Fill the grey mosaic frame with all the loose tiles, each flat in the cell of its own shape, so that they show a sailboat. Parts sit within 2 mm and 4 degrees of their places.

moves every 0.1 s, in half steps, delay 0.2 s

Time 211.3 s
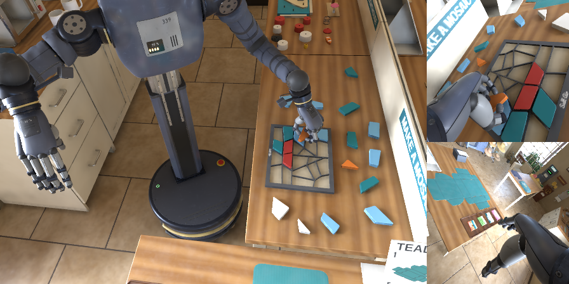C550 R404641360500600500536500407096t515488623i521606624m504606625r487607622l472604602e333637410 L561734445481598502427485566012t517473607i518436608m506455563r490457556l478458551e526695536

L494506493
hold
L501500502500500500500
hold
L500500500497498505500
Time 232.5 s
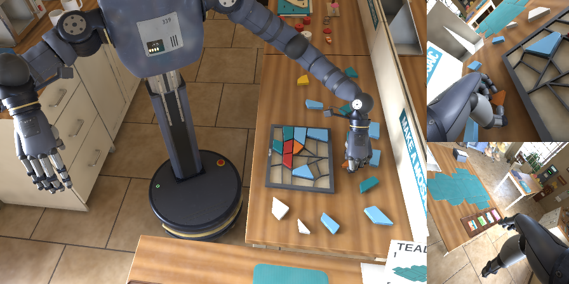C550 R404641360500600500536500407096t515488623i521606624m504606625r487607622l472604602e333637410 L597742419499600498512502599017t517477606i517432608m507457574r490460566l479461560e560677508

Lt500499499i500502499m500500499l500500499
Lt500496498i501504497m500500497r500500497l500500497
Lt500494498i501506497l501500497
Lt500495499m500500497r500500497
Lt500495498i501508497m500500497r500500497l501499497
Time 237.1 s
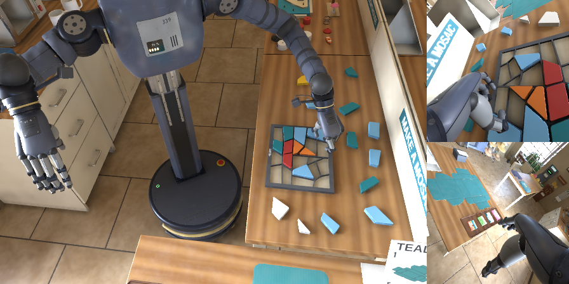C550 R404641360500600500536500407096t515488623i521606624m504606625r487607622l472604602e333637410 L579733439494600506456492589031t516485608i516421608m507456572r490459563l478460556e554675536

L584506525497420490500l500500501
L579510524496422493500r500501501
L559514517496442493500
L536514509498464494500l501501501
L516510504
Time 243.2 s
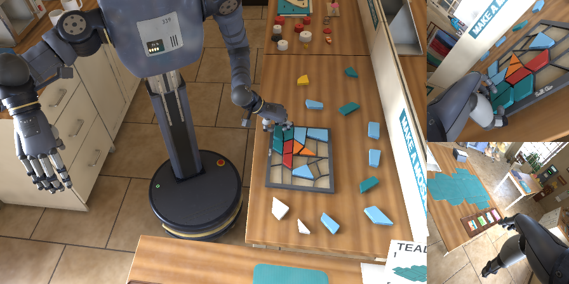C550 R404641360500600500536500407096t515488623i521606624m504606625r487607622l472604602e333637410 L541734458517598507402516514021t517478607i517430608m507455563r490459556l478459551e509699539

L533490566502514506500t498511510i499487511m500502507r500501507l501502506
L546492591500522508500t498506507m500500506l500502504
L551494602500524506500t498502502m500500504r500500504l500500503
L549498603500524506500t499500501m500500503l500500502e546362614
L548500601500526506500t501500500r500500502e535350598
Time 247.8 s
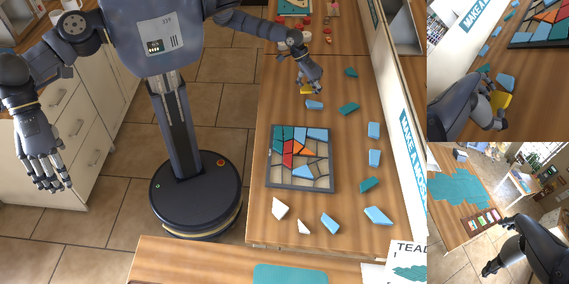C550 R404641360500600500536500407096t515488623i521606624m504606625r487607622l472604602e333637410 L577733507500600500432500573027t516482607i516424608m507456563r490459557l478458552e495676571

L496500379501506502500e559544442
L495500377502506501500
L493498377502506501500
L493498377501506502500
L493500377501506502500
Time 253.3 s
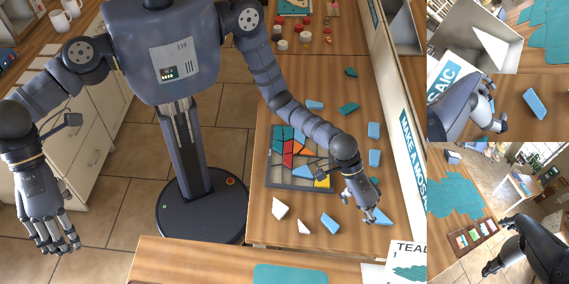C550 R418641325500600500537500407096t515488623i521606624m504606625r487607622l472604602e346637376 L587728367502600499445501584037t515489613i515417614m507457574r490459566l478461559e541699461

hold
hold
hold
hold
hold
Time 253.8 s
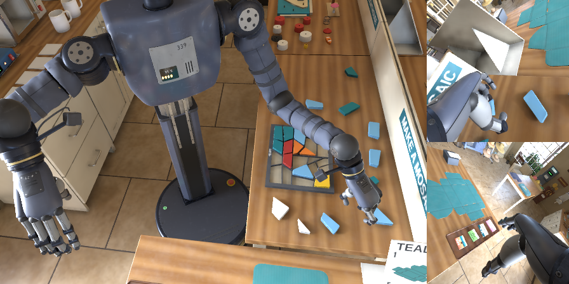C550 R418640325500600500537500407096t515488623i521606624m504606625r487607622l472604602e347637375 L586727367502600499445502584037t515489613i515417614m507457574r490459566l478461559e542699458

hold
L506498515500502500500t500499498i500502497
L518500526500504500500t500497499i500502500
L534500549500508500500t500495499i500505499m500500499r500500498l501500499
L546500570498510501500t500497497i500502498m500500501r500500499l501500500
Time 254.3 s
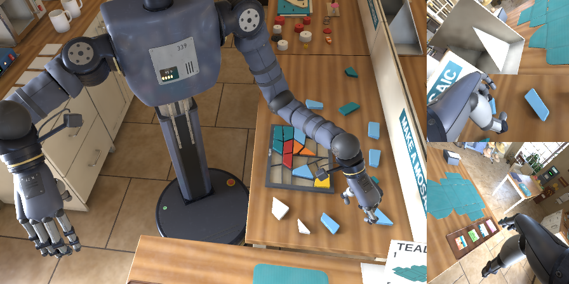C550 R418641325500600500537500407096t515488623i521606624m504606625r487607622l472604602e347637374 L588727369502600499446502584036t515488612i515418613m507457574r490459566l478461559e542699459

L553500581498510501500t500498500i501503499m499500500
L552502583500512500500t500497500i501504499m500500497r500500497l500500498
L551510579501512502500t500502500i500498500m500499500r500500501l500500501
L549524574499510502500t500500499i500500499m500499500r499500500l500501500
L538536556498508501500t500497499i500502499m500500498r500500498l500500499
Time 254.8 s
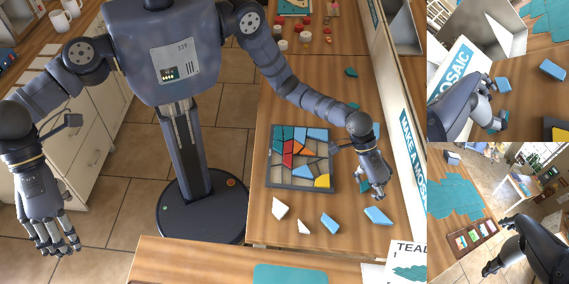C550 R418641325500600500537500407096t515488623i521606624m504606625r487607622l472604602e347637374 L599728386502600498454503589029t515484611i516423612m506457573r490459565l479461559e549697476

L522542535500506500500t500500496i500500496m500500501r500500501l500500501
L511526516t500501500i500499500r500500501l500500501
L503508503t500499499i500501499m500501500r500499500l500500499
Lt500501499i500499499m500500501r500500501l500500501
Ll500500501
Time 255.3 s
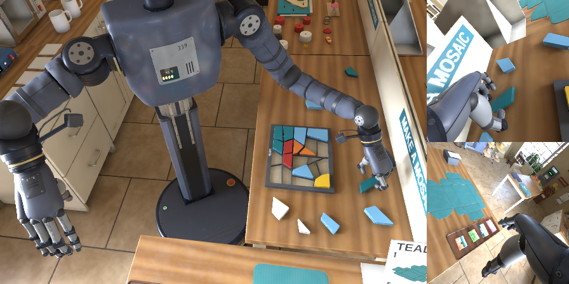C550 R418641325500600500537500407096t515488623i521606624m504606625r487607622l472604602e347637374 L608736399501600498460503592030t515484609i516422610m506456574r490460565l479461559e552694486

hold
hold
L499514498t501496499i501504500
L501526498
L501526498
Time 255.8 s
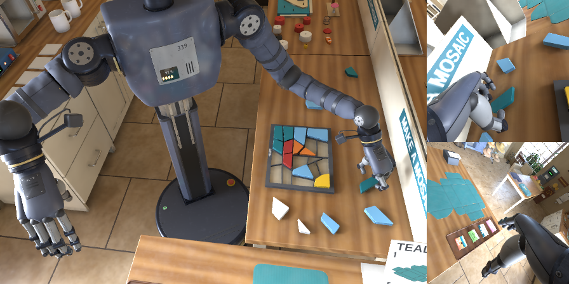C550 R418641325500600500537500407096t515488623i521606624m504606625r487607622l472604602e347637374 L608736399501600498460503591030t515484607i516422608m506456574r490460566l478461560e552694486

L500522500t501496500i501505500
Li500505500
Lt500497500i500505500
L500500500i500505500
Lt500498500i501505500
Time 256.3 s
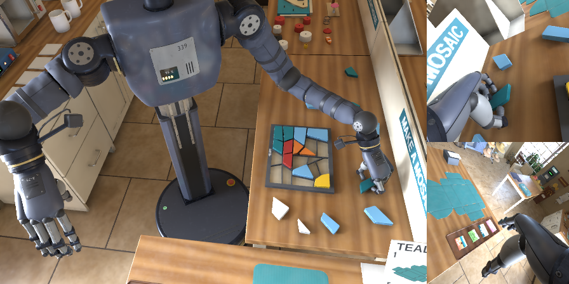C550 R418641325500600500537500407096t515488623i521606624m504606625r487607622l472604602e347637374 L608742399501600498460502592020t517478607i517430608m506456574r490460566l478461560e551695485

Lt501497500i501505500
Lt501496500i501505500
Lt500500499i500501499
Lt500499499i500503498m500500499r500500499l501500499
Lt500496498i501505497m500500497r500500497l501500497
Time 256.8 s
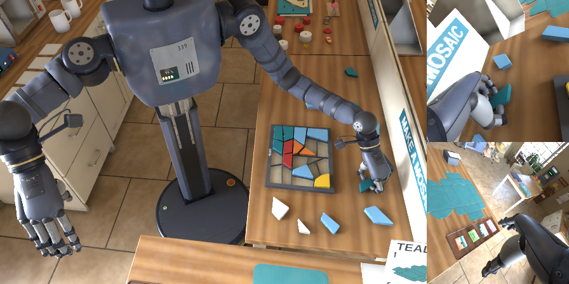C550 R418641325500600500537500407096t515488623i521606624m504606625r487607622l472604602e347637374 L608742399501600498460502591015t517475607i518435608m506456574r490460566l478461560e551695485

Lt500494498i501506497
L500498500m500500497r500500497l501500497
L500492500t500494498i501507498m500500497r500500497l501500497
L498482501m500500497r500500497
L486472504500512500500m500500497r500500497l500500498
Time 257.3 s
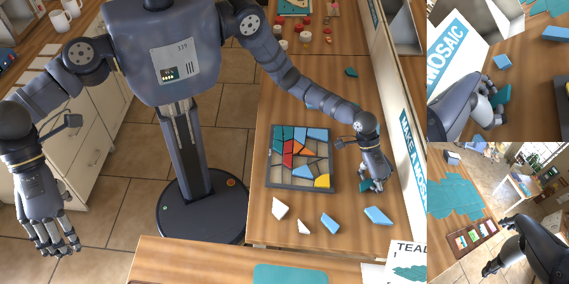C550 R418641325500600500537500407096t515488623i521606624m504606625r487607622l472604602e347637374 L608742399501600498460502592013t517474607i518435608m506456571r490460563l479461556e551695485

L472466505499528498500i501508497m500500497r500500497l500500498
L447470510499552498500e517482533
L423478515501574498500m500500497r500499498l500499498e521476538
L413488516501584498500e525474532
L411496516499588498500e526476520
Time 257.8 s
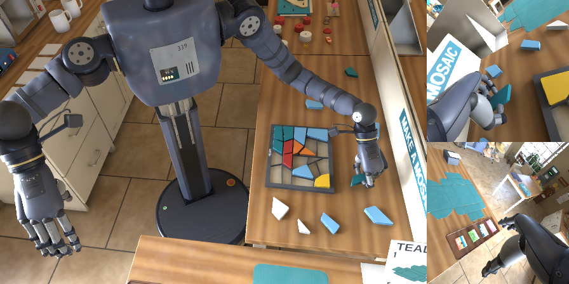C550 R418641325500600500537500407096t515488623i521606624m504606625r487607622l472604602e347637374 L601735400502600497481503598013t517474607i517435608m506456566r491460559l479461553e554692490

L411500516499588498500m500499498r499499499l500499499
L411500514499586498500
L411500514501586498500
L411500516501586496500r500499499l500499499
L411500516501586496500
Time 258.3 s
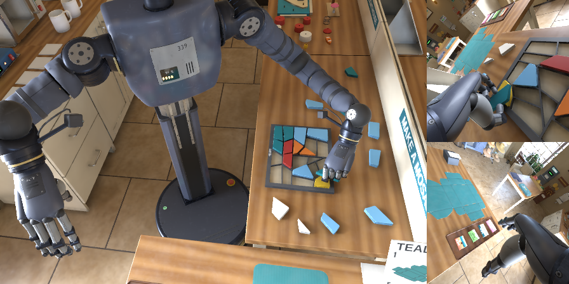C550 R418641325500600500537500407096t515488623i521606624m504606625r487607622l472604602e347637374 L577733404503600496559501581014t517474607i517435608m506455563r490459557l479459551e560686495

L413500516503586497500
L413502516503586497500e510504454
L417504514503584495500
L436508509501562496500
L460510507501538498500
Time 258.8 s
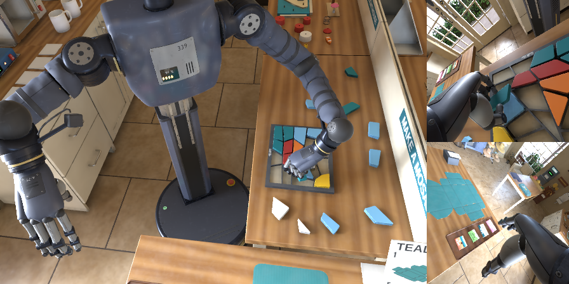C550 R418641325500600500537500407096t515488623i521606624m504606625r487607622l472604602e347637374 L550734409504600494600496504014t517474607i517435608m506455563r490458556l478458551e565684487

L482506503502518499500
L496502501
L500500500501500502500
L500500500
hold
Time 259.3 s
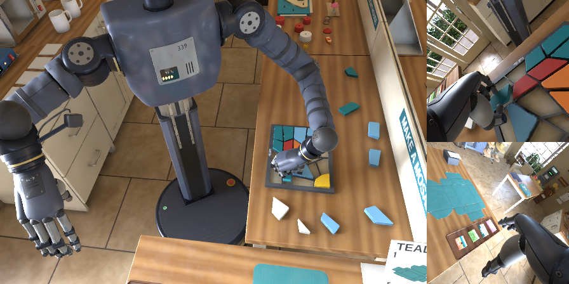C550 R418641325500600500537500407096t515488623i521606624m504606625r487607622l472604602e347637374 L543735410505600494597494478014t517474607i517435608m506455563r490458556l478458551e565685482

L500508500
L499514498502500499500
L499514498
L500510500
L499506504
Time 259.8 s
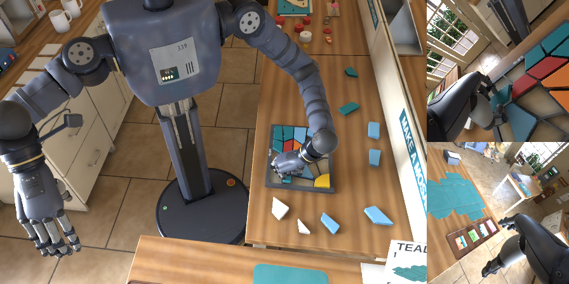C550 R418641325500600500537500407096t515488623i521606624m504606625r487607622l472604602e347637374 L543737410504600495597495478014t517474607i517435608m506455563r490458556l478458551e565685481

L498504507501500502500
L501504502506500509500
L503508497512500513500
L503508497509500510500
L502508499505500505500
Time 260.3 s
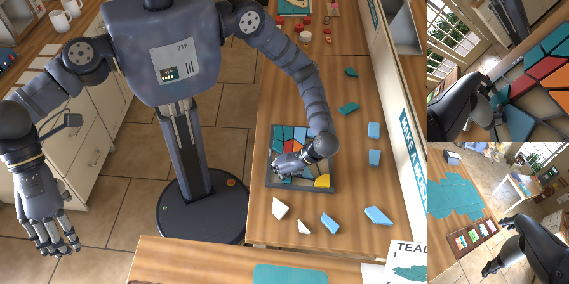C550 R418641325500600500537500407096t515488623i521606624m504606625r487607622l472604602e347637374 L543739411500600498598499478014t517473607i517435608m506455563r490458556l478458551e564686480

hold
hold
L501504502
L501498502500500500500
L502490501494500493500
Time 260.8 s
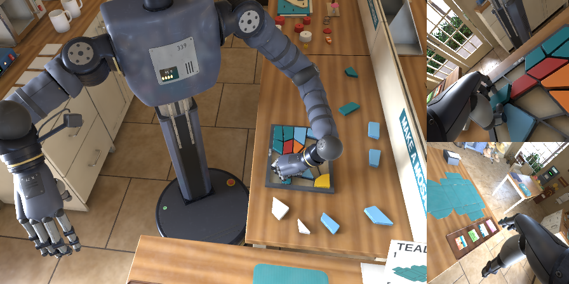C550 R418641325500600500537500407096t515488623i521606624m504606625r487607622l472604602e347637374 L543739410498600502598503479013t517473606i517434608m506455563r490458556l478458551e564686478

L502484501487500489500
L501488502490500492500
hold
hold
hold
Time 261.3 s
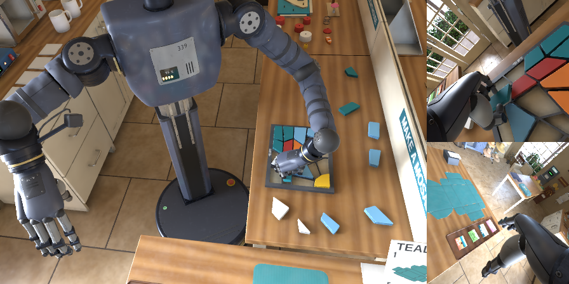C550 R418641325500600500537500407096t515488623i521606624m504606625r487607622l472604602e347637374 L543736411503600495598496479013t517473607i517435608m506455563r490458556l478458551e565685481

hold
hold
L498502499501500498500
L498506499
L499508498
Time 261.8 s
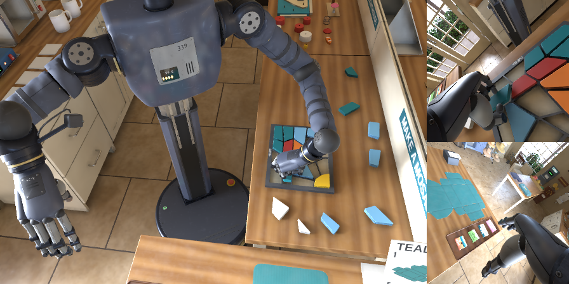C550 R418641325500600500537500407096t515488623i521606624m504606625r487607622l472604602e347637374 L543737410504600495598496479013t517473607i517435608m506455563r490458556l478458551e565685481

L500510500
L499506502
L498502507
L501504502506500507500
L501508498514500513500t499496497r500499500
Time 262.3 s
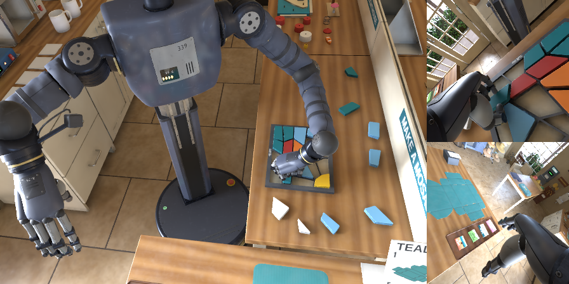C550 R418641325500600500537500407096t515488623i521606624m504606625r487607622l472604602e347637374 L543739410504600496598495479013t517473607i517435608m506455563r490458556l478458551e565686481

L501508496511500509500
hold
L502508499501500502500
hold
L501506502
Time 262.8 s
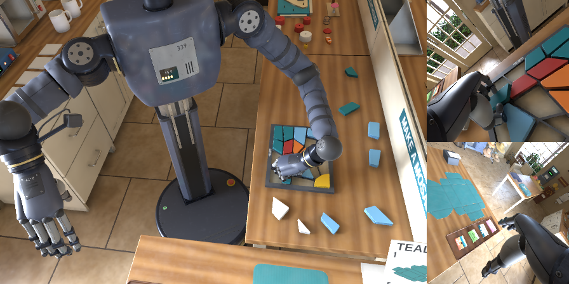C550 R418641325500600500537500407096t515488623i521606624m504606625r487607622l472604602e347637374 L543739410499600502598502479013t517473606i517434608m506455563r490457556l478458551e565686477

L501502502
L502496501
L502488499493500496500
L502482499487500489500
L501486502490500492500
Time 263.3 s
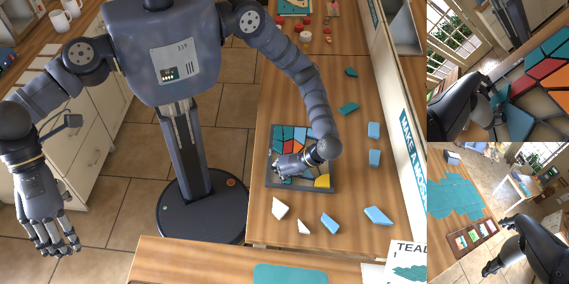C550 R418641325500600500537500407096t515488623i521606624m504606625r487607622l472604602e347637374 L543738410499600502598502479013t517473606i517434608m506455563r490457556l478458551e565686478

hold
hold
hold
hold
L500506500504498499500
